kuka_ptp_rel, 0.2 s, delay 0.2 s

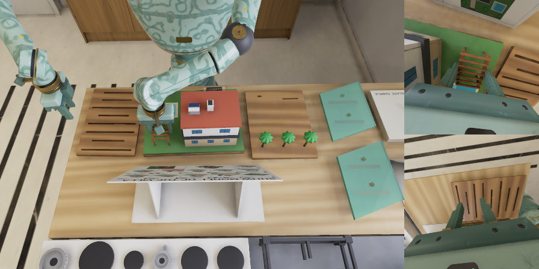R joints 91 65 -102 103 -121 90 96, 439 -362 171, 0 0 -100, -99 -11 0, 38. L joints 70 -8 -90 57 -141 95 40, 458 -82 73, 1 0 -100, 3 -100 0, 57. Torso joints 409. Base. Camera 938 72 878, -49 -1 -87, 1 100 -2

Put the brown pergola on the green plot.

L: GRIP(72.0)
